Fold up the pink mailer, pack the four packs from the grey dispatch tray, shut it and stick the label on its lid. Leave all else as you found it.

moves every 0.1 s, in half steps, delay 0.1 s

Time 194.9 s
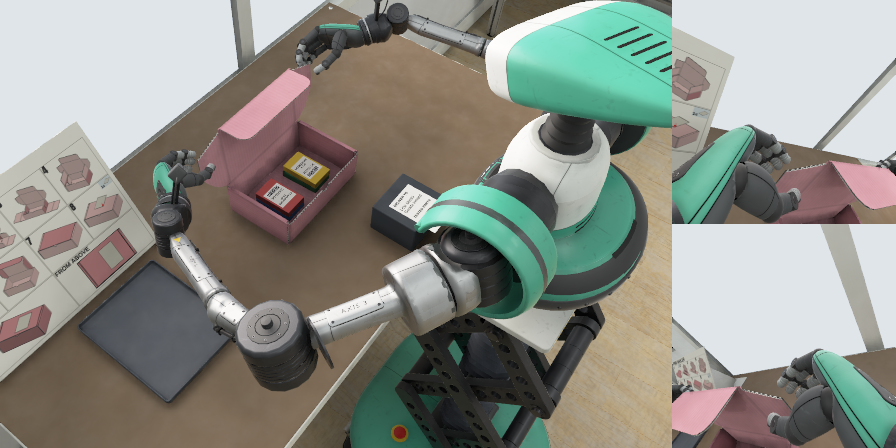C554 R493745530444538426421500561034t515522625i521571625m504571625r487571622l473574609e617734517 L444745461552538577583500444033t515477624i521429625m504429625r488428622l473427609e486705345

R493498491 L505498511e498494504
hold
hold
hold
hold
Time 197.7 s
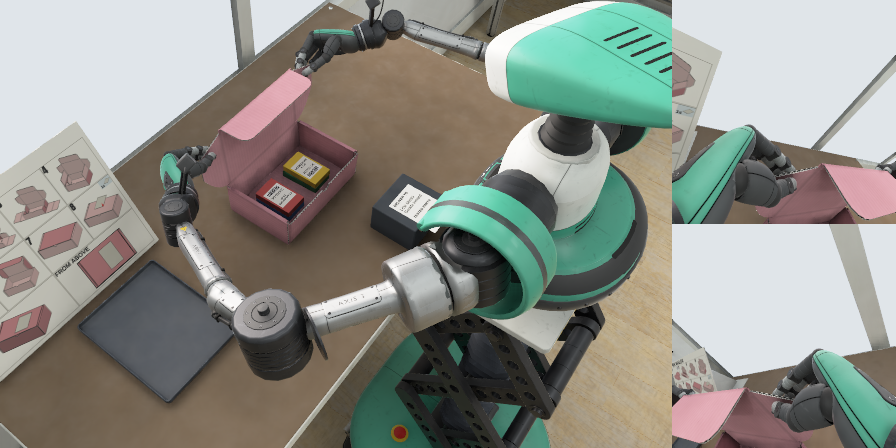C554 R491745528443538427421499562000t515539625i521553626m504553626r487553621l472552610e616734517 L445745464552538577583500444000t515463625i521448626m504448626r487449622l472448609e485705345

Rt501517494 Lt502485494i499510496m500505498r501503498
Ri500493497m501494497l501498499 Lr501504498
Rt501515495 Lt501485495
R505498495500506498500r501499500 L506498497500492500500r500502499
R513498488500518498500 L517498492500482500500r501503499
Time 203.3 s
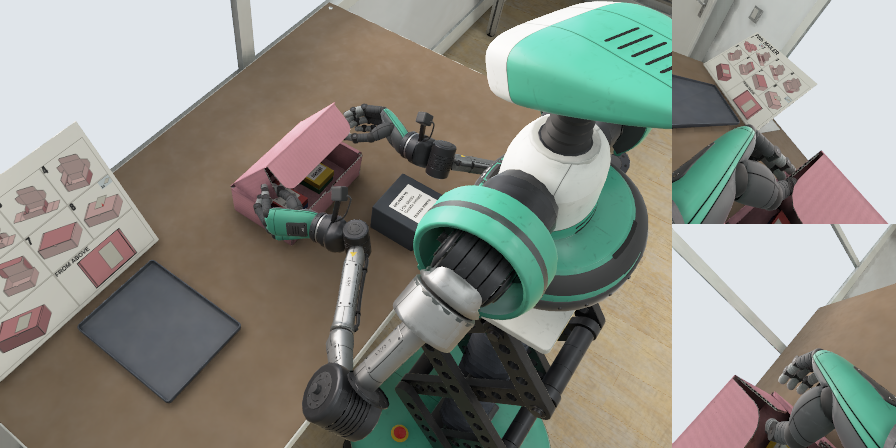C554 R519763500402521506506500600047t515515624i521577625m504578625r487578621l472580609e650761466 L476760454462520590592500539002t517464624i521446627m504447627r488452622l472451609e510744337

R548498496501492494500e556470518
R522486516504480485500e538462568
R503476528506472479500e525452608
R500474530505468477500e519436625
R499474528505466475500
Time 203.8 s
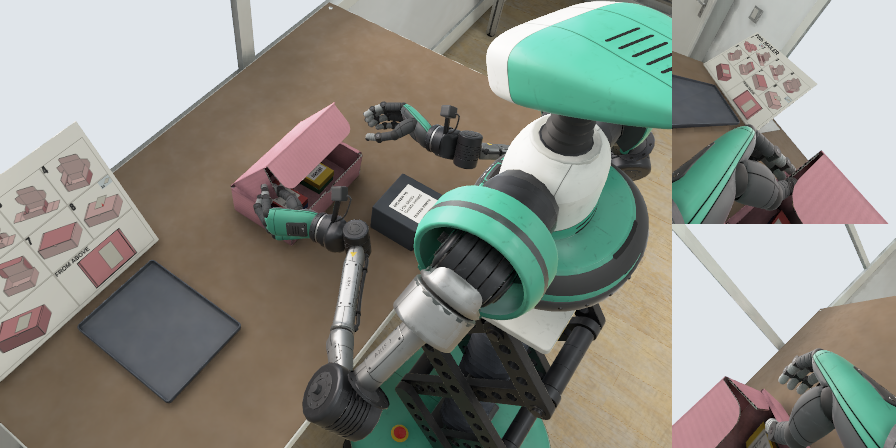C554 R527760501405532493492497600047t515515624i521577625m504578625r487578621l472580609e660749485 L476760454462520590592500539002t517464624i521446627m504447627r488452622l472451609e510744337

R499474528505468475500
R497474525505468477500
R497474523505468477500
R492472517507468475500
R487470512511470475500
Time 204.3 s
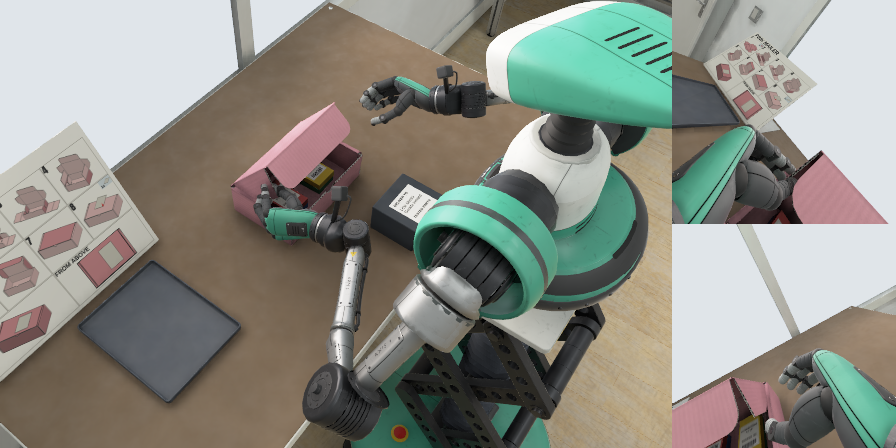C554 R528754508420552469463497593047t515515624i521577625m504578625r487578621l472580609e659723512 L476760454462520590592500539002t517464624i521446627m504447627r488452622l472451609e510744337

R482468504513474474500
R477466495515476474500
R472464485517476474500
R469464479519474474500
R467464478521474475500
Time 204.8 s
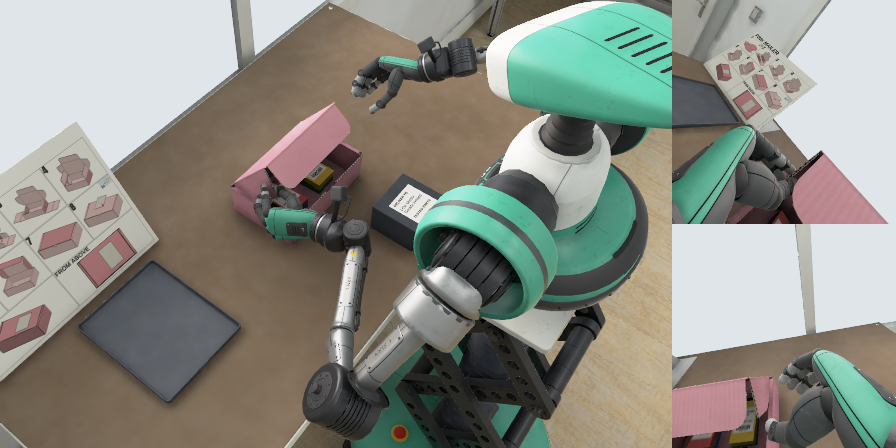C554 R523746507443573462442497581047t515515624i521577625m504578625r487578621l472580609e647719520 L476760454462521590592500539002t517464624i521446627m504447627r488452622l472451609e510744337

R467462478521476475500
R465464474521478475500
R460468470521478475500
R455476461523482473500
R448486450525486473500
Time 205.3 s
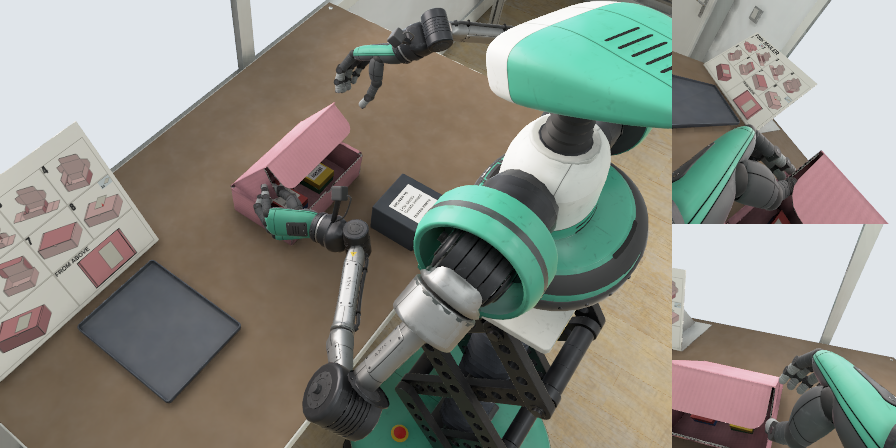C554 R515737500471590469425499567047t515515624i521577625m504578625r487578621l472580609e621723523 L476760454462521590592500539002t517464624i521446627m504447627r488452622l472451609e510744337

R440494439527488475500
R438498431529490474500
R435502427529490474500
R435504425529492476500
R438514439522494483500
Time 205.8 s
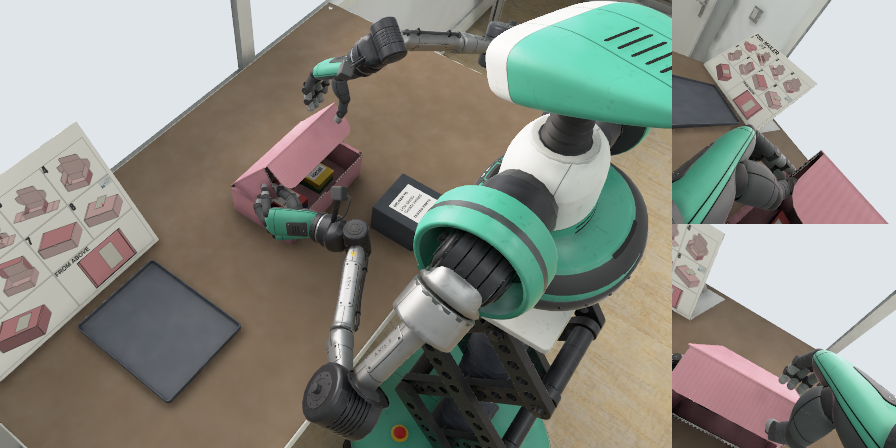C554 R499737484497600491419503559047t515515624i521577625m504578625r487578621l472580609e585719514 L475760454462521590592500539002t517464624i521446627m504447627r488452622l472451609e510744337

R445528458509496493500
R457538473
R467542478
R484536482
R500524486
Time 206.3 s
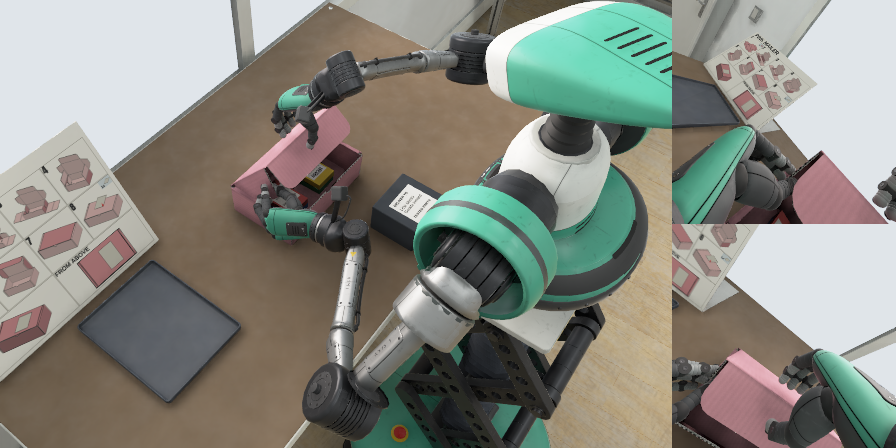C554 R487745474503600499418503557047t515515624i521577625m504578625r487578621l472580609e575720506 L475760454462521590592500539002t517464624i521446627m504447627r488452622l472451609e510744337

R509514491
Lt503482494i499507497r500503498
hold
hold
Lt503483494i499506498
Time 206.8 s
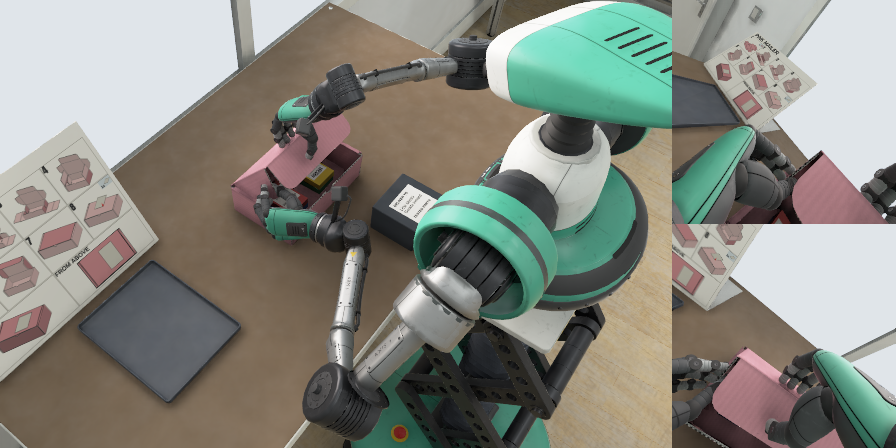C554 R488747473502600499418503557048t515515624i521578625m504578625r487578621l472580609e576721506 L476760454462521590592500538003t517464625i521446626m504447627r487451622l472451609e510744337

Lt501492498i500503499m500502499r500501500
Lt500501500i501500500m500499500r500499500
Li500499500l500499500
Ri500499501 Lt500502500i500499500m500498500r500498500l500498500
Rm500499501 Lt500501500i499498500m500498500r500498500l500497500
Lt500503500i500497500m500496500r500496500l500496500
L500500502t499508499i500489499m500489499r500486501l500489500
Lt499513500i500485499m500488499r500481501l499481500
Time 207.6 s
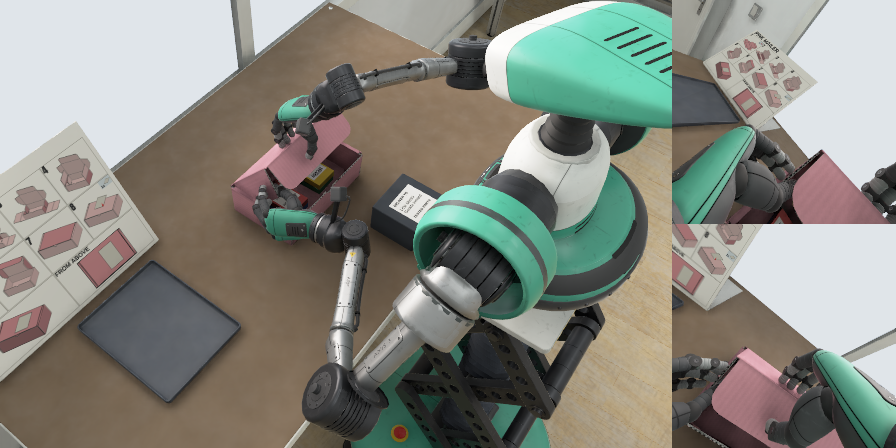C554 R488748473502600498418503557047t515515624i521578626m504578626r487578621l472580609e576721506 L476760454463521591593500538010t517468625i521442626m504443627r487447622l472447609e510744337

Lt499516500i500484499m500485499r500480500l500478500
Rm500499499 Lt499517500i500484500m501486500r500482499l500482500
Ri500499499 Lt499516500i500485500m501484500r501488500l501482500
Lt499509500m500487500r500489500
Lt500503500
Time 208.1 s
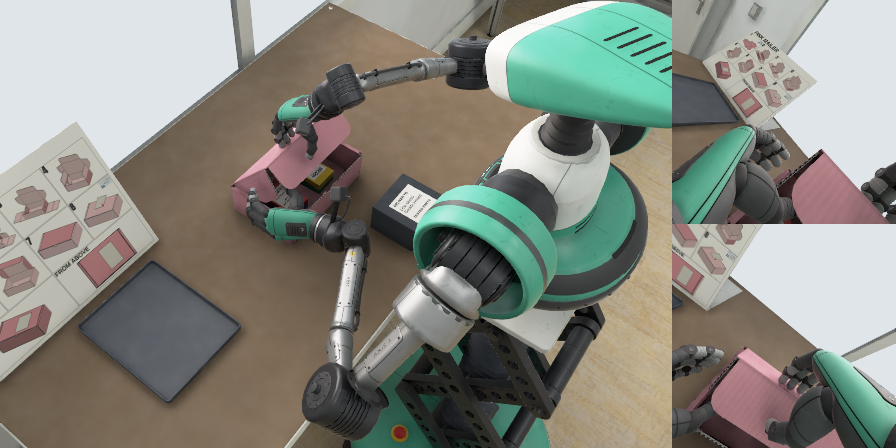C554 R488748473502600498418503557047t515515624i521578626m504577625r487578621l472580609e576722506 L476760454463521591593500538058t515491625i521417626m504419626r488420622l472416610e510744337

Lr500496499l500498499
hold
Rm499500500
hold
hold
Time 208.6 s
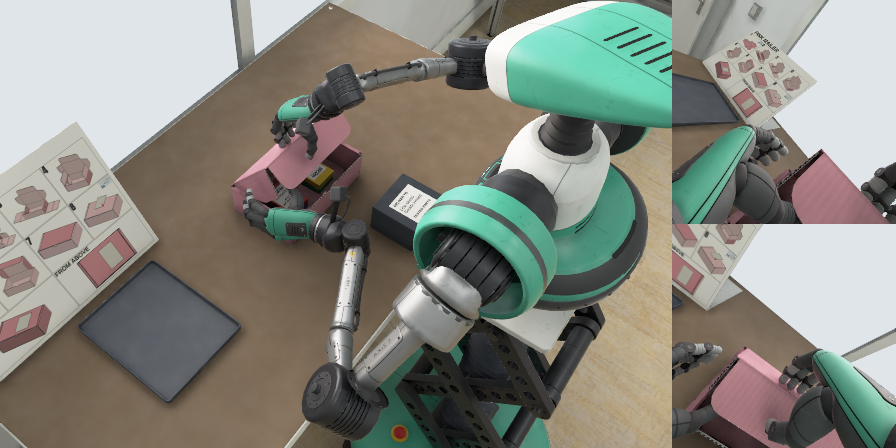C554 R488748473502600498418503557047t515515624i521578625m503578625r487578621l472580609e576722506 L476760454463521591593500538063t515492625i521415626m504414625r488414621l472412609e510744337

L507502493e509504493
Rm501500500 L516504482e522506481
L525504469e532506468
L531504458e541504457
L534506450e547500450
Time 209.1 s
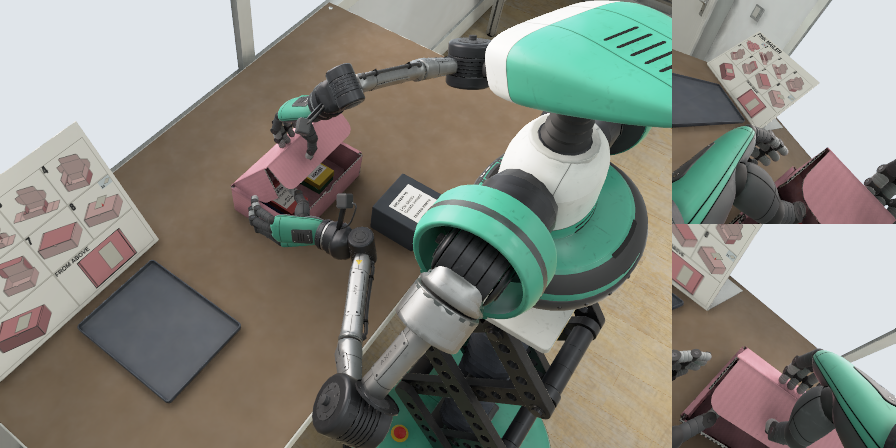C554 R488748473502600498418503557047t515515624i521578625m504578625r487578621l472580609e576722506 L480761448463521591593499538063t515492625i521415626m504414625r488414621l472412609e516745331

Re498492502 L534504448e548492448
L516498452494508501500e532472446
L489492461482518498500e502446445
L472490469475524495500e478424448
Ri500499501 L466486472475526495500e467410456
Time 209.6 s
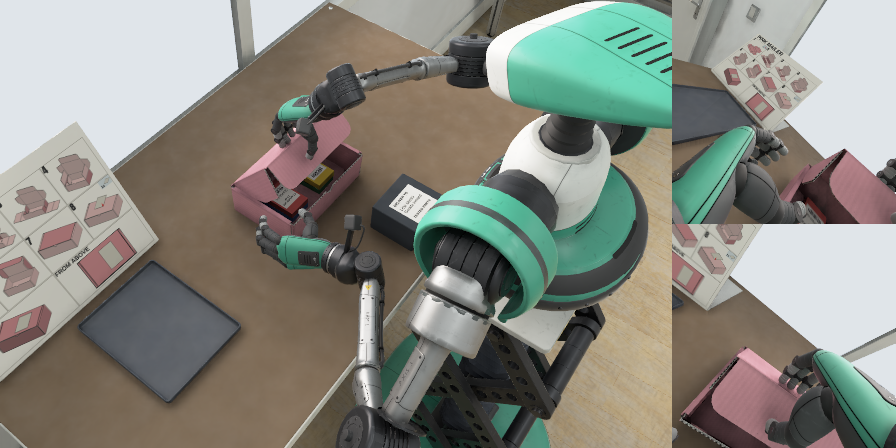C554 R488748473502600498418503557048t515515624i521578625m504578625r487578621l472580609e576721506 L482761436474532591596501527063t515492625i521415626m504414625r488414621l472412609e520734317

L464486470473528495500e463396462
L466488470473528495500e457382473
L471486475477524495500e452378487
L480490486481518496500e468414498
L485492492484516498500e503470490
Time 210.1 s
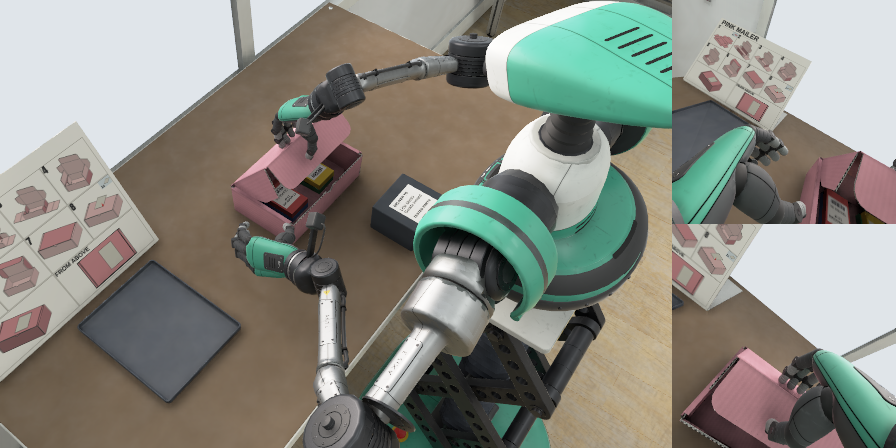C554 R488748473502600498418503557047t515515624i521578626m504578625r487578621l472580609e576721506 L475759429496552585600500504063t515492625i521415626m504414625r488414621l472412609e510706311

Ri500499499 L482490486486514498500
L488494485492508499500
L495496495
hold
L498498500
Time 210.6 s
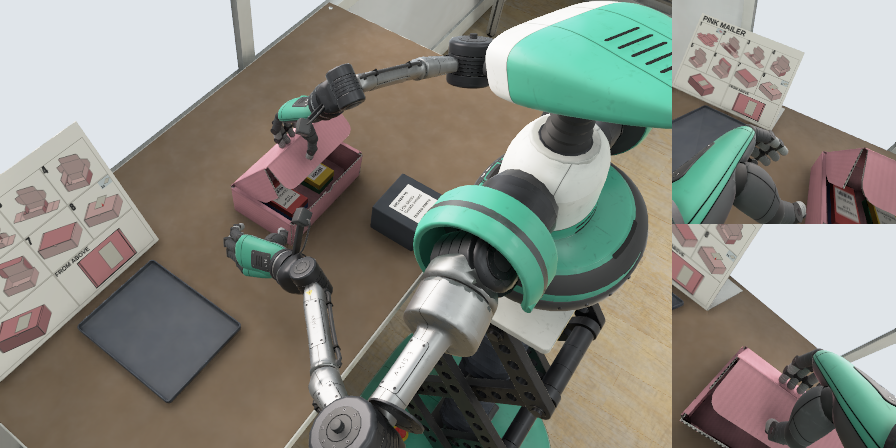C554 R488748473502600498418503557048t515515624i521578625m504578625r487578621l472580609e576721506 L472758427502557582600500497063t515492625i521415626m504414625r488414621l472412609e513705309

hold
hold
hold
hold
R500508496507504511500i500498500
R501514490514508520500
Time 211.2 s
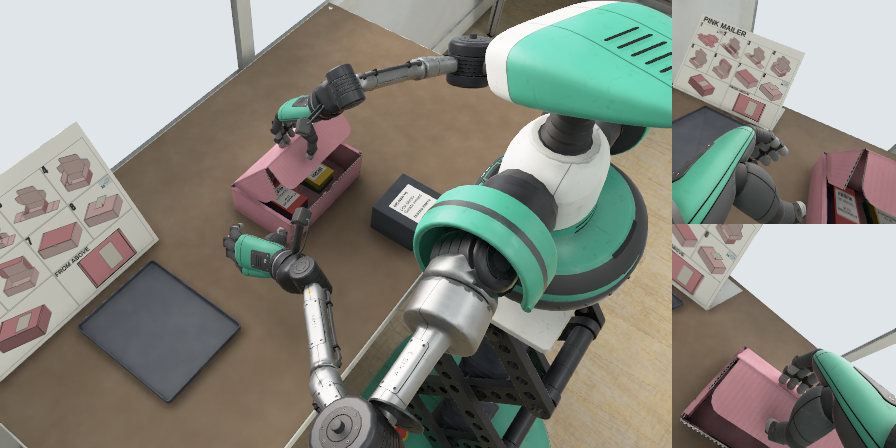C554 R488748473501600499418502557047t515515624i521578625m504578625r487578621l472580609e576721506 L472758427502557582600500498063t515492625i521415626m504414625r488414621l472412609e513706308

R507518487517506522500
R511522489514502518500
R511524491512500517500
R511526491512500517500
R509536493514500520500
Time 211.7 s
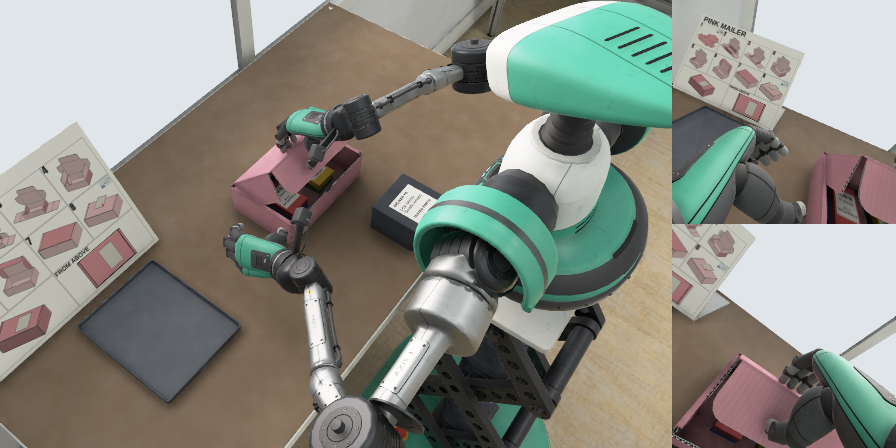C554 R489753471483598513422479559047t515515624i521577625m504578625r487578621l472580609e580725507 L472758427502557582600500498063t515492625i521415626m504414625r488414621l472412609e513706308

R511544493517500524500
R511544491517500524500t501501500i500500501
R511540491517500524500m500499501e512518499
R513538490517500522500
R513534490514500520500i500499500
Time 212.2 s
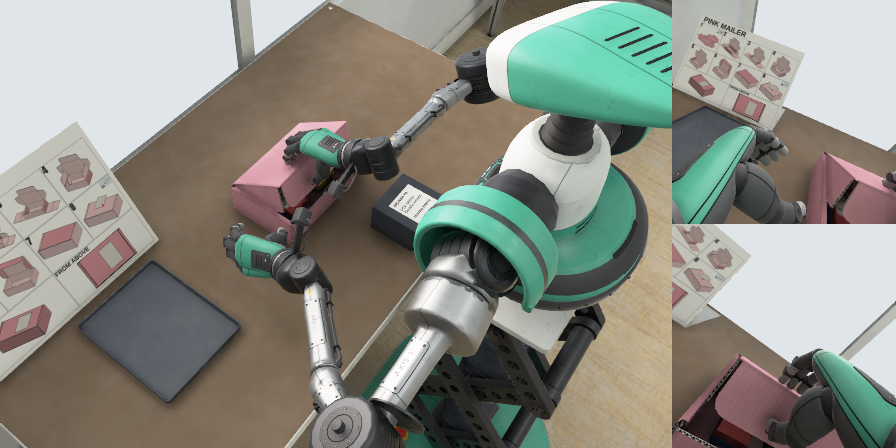C554 R491762469463589528429454553048t515515624i521578626m504578626r487578621l472580609e584731507 L472758427502557582600500498063t515492625i521415626m504414625r488414621l472412609e513706308

R509522495510500513500
R504510498
Ri500498499m499499499
Rm499498499
Rt500502500
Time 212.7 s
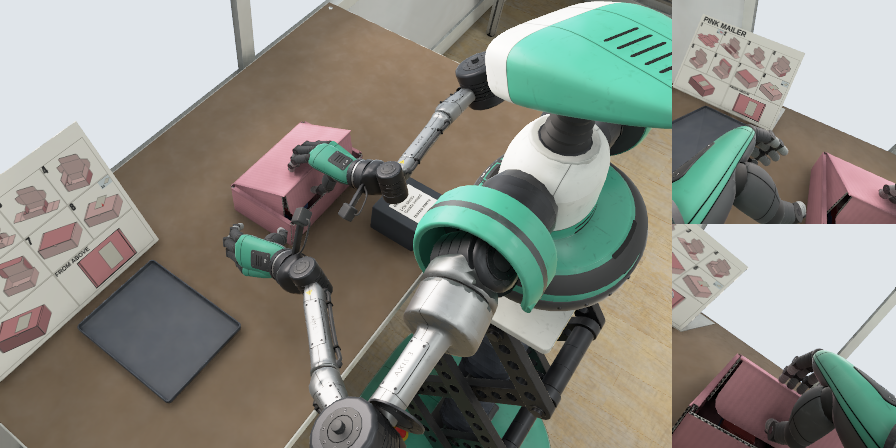C554 R493766468456584533433445550048t515515624i521578625m503579625r487578621l472580609e585733506 L472758427502557582600500498063t515492625i521415626m504414625r488414621l472412609e513706308

R502502500493500491500t500502501
R504502498488500483500
R504502498486500480500
R504502498483500478500m501497500
R504504498483500478500t500500499m501497499e496492502
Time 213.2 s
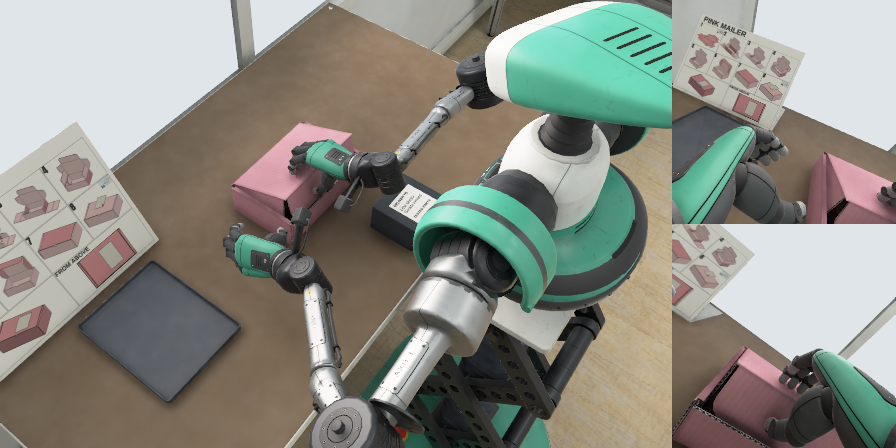C554 R494766467469592524426461555046t515517625i521578625m503579626r487578621l472580609e584732506 L472758427502557582600500498063t515492625i521415626m504414625r488414621l472412609e513706308

R504504498483500478500t500499499i499498500
R504504498483500476500m500496499
R504506498481500474500i500500501
R504508498481500474500i501501500m500496500
R504508498481500474500
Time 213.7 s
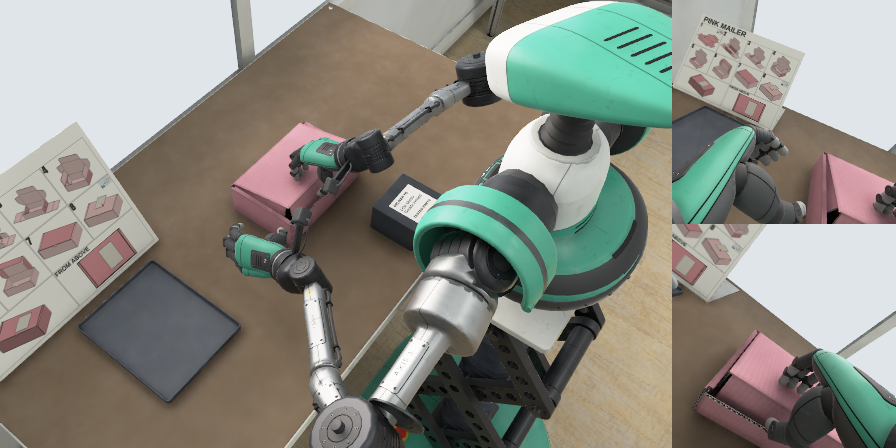C554 R495768466490599508421487559046t515516624i521577626m504578625r487578621l472580609e583731505 L472758427502557582600500498063t515492625i521415626m504414625r488414621l472412609e513706308

R504508498483500476500
R502508498486498480500m500497500
R502508500486500482500e492494497
R502508500486500482500
R500510500m500499500
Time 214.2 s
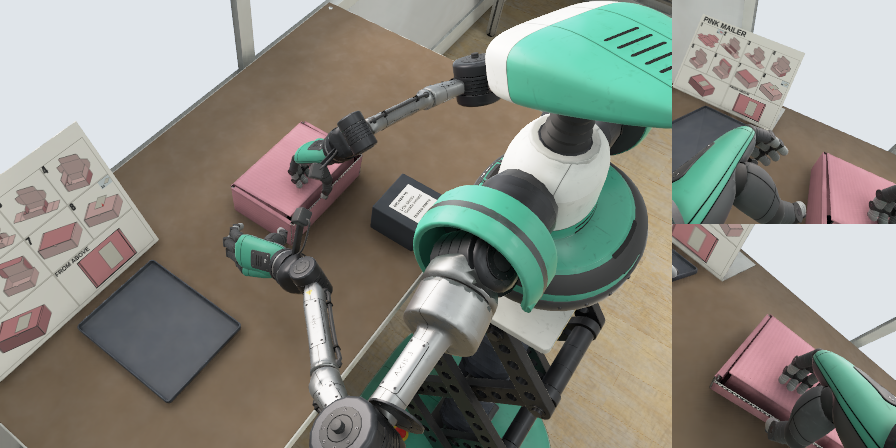C554 R497770465509599493420512559045t515516624i521578625m504575625r487578621l472580609e580730504 L472758427502557582600500498063t515492625i521415626m504414625r488414621l472412609e513706308

R500512500498500496500m500502500
R500510500
Rm500502500
Ri499500500m500501500
Rm500501500
R502496500t500503500i500497500m500497500r500498500l500496500
R502462502t500505500i500495500m500495500r500495500l500495500
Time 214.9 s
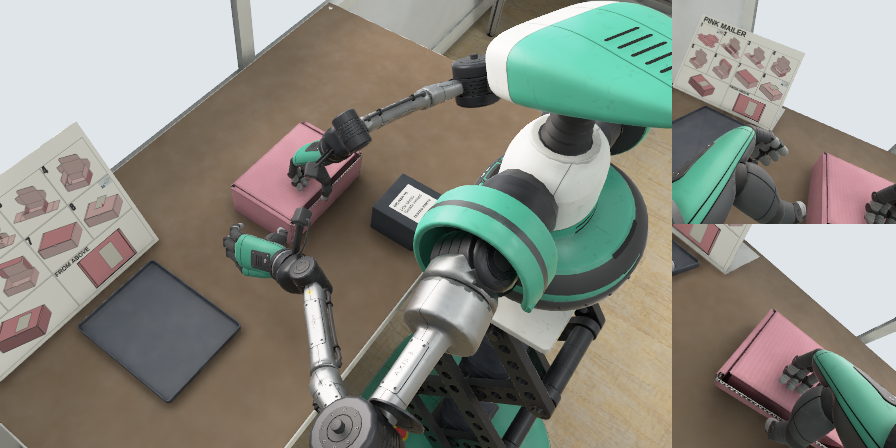C554 R497772465511599492421513559046t515516624i521578625m504577625r487578621l472580609e580731504 L472758427502557582600500498063t515492625i521415626m504414625r488414621l472412609e513706308

R502428504502500504500
R515424510512500517500i500499500m500499500
R530444519524500531500t500507499i500497500m500499500
R537468526531500541500t500501500i500499500e547490541
R539486528531502543500t500505500i500497500m500498500e553496538
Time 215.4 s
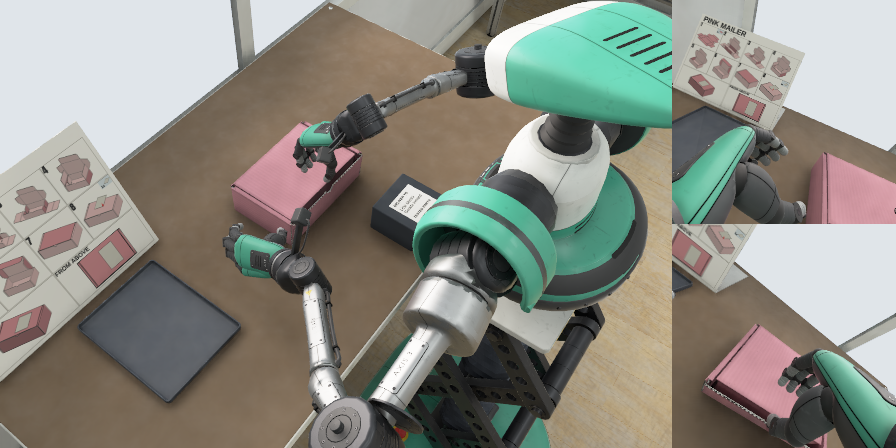C554 R500757468495600504420494559034t515524624i521572625m504573625r487573621l472576609e585727510 L472758427502557582600500498063t515492625i521415626m504414625r488414621l472412609e513706308

R539496528531502543500t500497500i500501500m500501500e554502532
R539500526531500543500t500497500i500501500m500501500e555506526
R539500526531500543500m500501500e555506522
R539500526531500545500e552506518
R537502526531500545500e548506514
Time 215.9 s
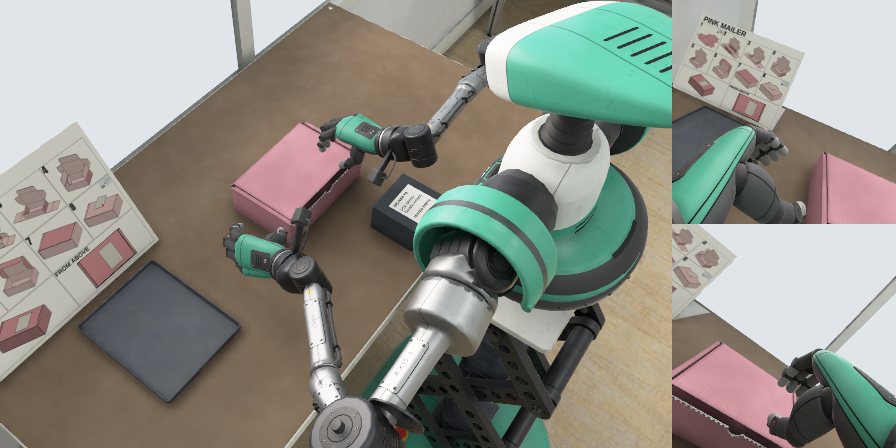C554 R509755476458585532432447551036t515521624i521573625m504573625r487573621l472576609e600728517 L472758427502557582600500498063t515492625i521415626m504414625r488414621l472412609e513706308

R538502528531502543500e543508509
R538502528531502543500e539508505
R533504526531500541500e533506504
R522504516519500526500
R509502505507500511500
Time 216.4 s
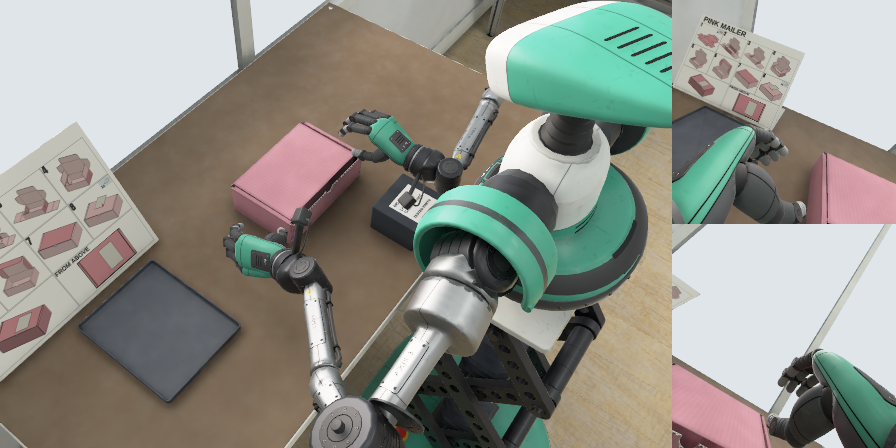C554 R518754484432552551458414531037t515521624i521573625m504573625r487573621l472576609e609729519 L472758427502557582600500498063t515492625i521415626m504414625r488414621l472412609e513706308

hold
hold
hold
hold
B497500500
B489500500
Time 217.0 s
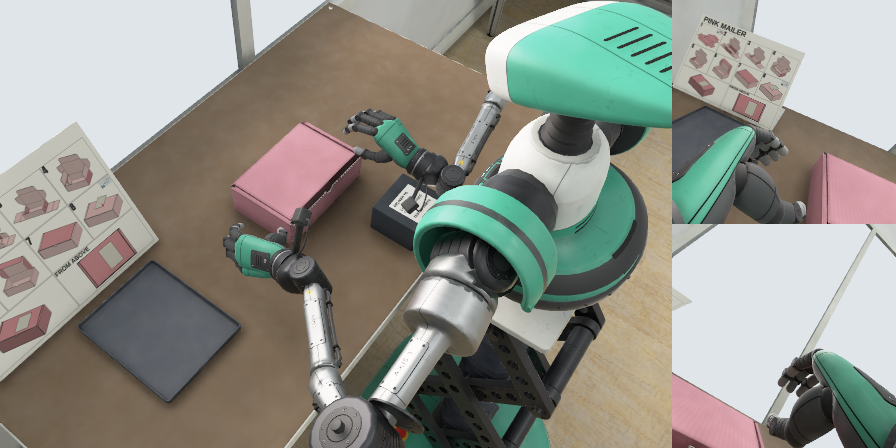C554 R518754484430549552460413529037t515521624i521573625m504573625r487573621l472576609e609729518 L472758427502557582600500498063t515492625i521415626m504414625r488414621l472412609e513706308

B477500500
B464500500
B453500500
B445500500
B440500500
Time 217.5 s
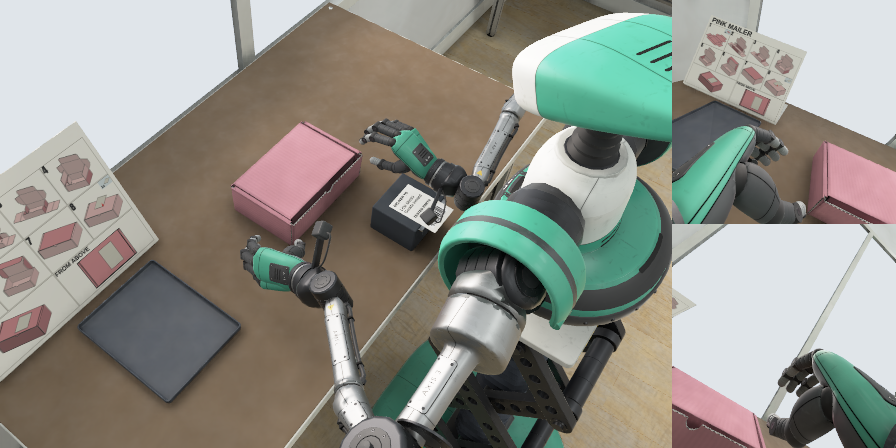C554 R532754474430550552460413530037t515521624i521573625m504573625r487573621l472576609e626729506 L486758416502557582600500498063t515492625i521415626m504414625r488414621l472412609e530706296

B436500500
B435500500
B437500500
B441500500
B447500500
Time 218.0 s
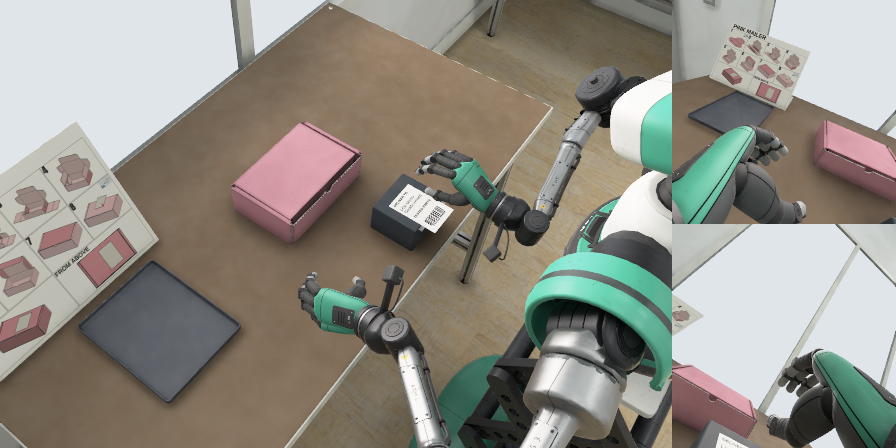C554 R559754453430549552460413529037t515521624i521573625m504573625r487573621l472576609e652729486 L513758395502557582600500498063t515492625i521415626m504414625r488414621l472412609e556706275

B456500500
B467500500
B480500500
B492500500
hold
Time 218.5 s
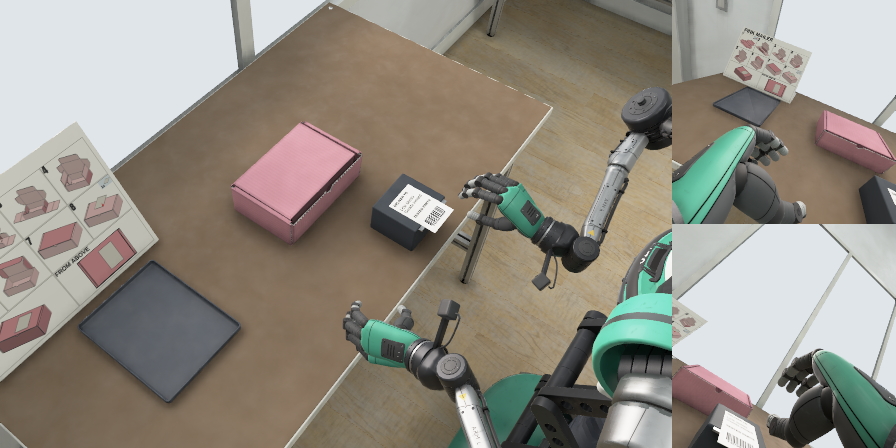C554 R574754441430549552461413529037t515521624i521573625m504573625r487573621l472576609e664730476 L528758384502557582600500498063t515492625i521415626m504414625r488414621l472412609e568706266

hold
hold
R504498498
hold
hold
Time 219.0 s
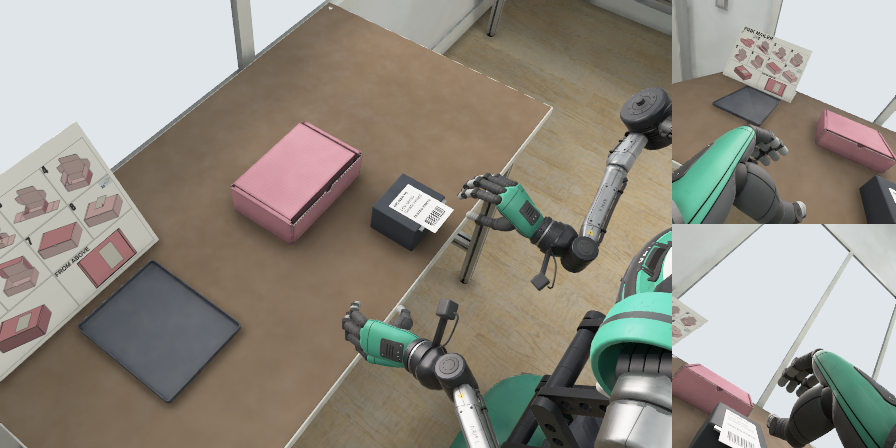C554 R573754442430549552460413529037t515521624i521573625m504573625r487573621l472576609e664730476 L527758385502557582600500498063t515492625i521415626m504414625r488414621l472412609e568706266

hold
hold
hold
R496536502
R493572507
